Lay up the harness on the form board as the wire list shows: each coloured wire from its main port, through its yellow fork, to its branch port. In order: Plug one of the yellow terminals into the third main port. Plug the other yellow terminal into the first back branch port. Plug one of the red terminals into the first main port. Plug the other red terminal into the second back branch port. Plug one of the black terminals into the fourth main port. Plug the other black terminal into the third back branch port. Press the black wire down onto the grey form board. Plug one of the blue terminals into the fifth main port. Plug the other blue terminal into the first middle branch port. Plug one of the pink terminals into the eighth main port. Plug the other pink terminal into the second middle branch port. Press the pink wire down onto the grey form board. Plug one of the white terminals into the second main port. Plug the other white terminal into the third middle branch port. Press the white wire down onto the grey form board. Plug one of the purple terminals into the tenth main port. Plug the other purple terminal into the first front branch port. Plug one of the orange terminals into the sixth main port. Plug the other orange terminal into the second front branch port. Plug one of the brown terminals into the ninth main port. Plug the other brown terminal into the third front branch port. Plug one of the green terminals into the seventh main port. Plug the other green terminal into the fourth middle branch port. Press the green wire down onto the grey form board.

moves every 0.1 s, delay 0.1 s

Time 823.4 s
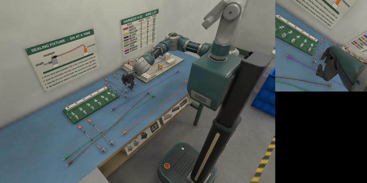C541 R481677457491599492436501577010t518530607i518565608m507544574r490541566l479539559e556627503

R474543477492501510500e498554479
R480535482494501508500e502545482
R489520490497500505500e504530489
R497508496499500503500e503514496
hold
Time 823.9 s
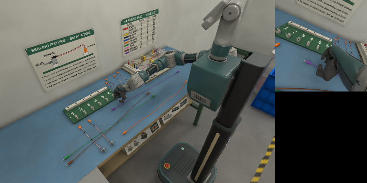C541 R470694448479596482437501577010t518530607i518565608m507544574r490541566l479539559e555646495

hold
hold
hold
R501500500
R501500501
hold
